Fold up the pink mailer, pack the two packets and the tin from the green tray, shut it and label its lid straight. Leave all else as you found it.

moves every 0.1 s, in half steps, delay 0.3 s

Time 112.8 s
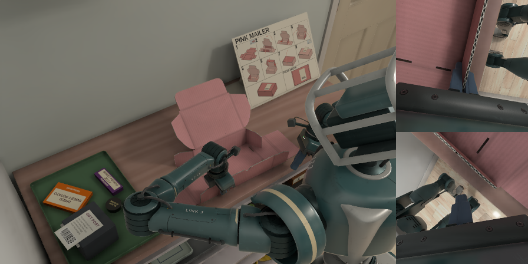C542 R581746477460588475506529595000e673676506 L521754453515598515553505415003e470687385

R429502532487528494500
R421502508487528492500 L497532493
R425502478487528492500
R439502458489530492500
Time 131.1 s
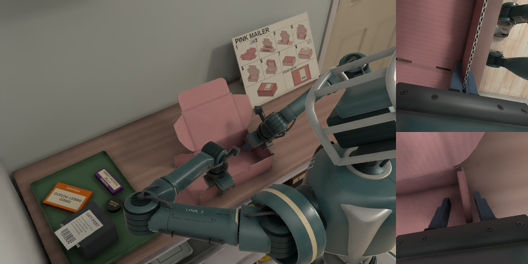C542 R548748504472587541583500556046e624669511 L521754453515598515553505415003e470687385

R503508507500502500495
R501512504
R499516504500500500495
R500520502
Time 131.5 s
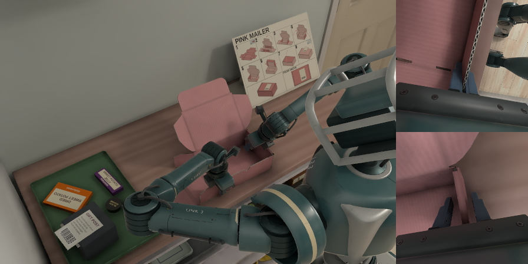C542 R549749505473587541584500555036e626670512 L521754453515598515553505415003e470687385

R501522504500500498495
R501522504
R499520504504500501495
hold
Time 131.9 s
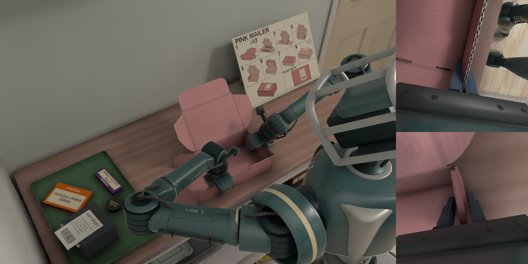C542 R550750505473587541584501555026e626671512 L521754453515598515553505415003e470687385

R499518506504500501495
hold
R497518504506498503497
hold
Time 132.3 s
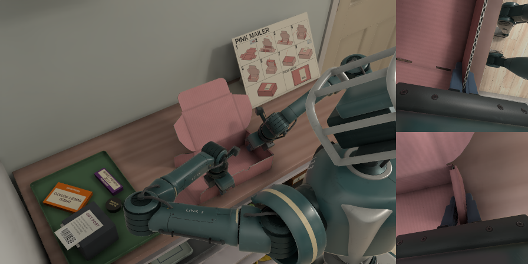C542 R550750505473588540584501555016e626671512 L521754453515598515553505415003e470687385

R495518503506496503497
hold
L501528496496500497510
L501520496496500497508
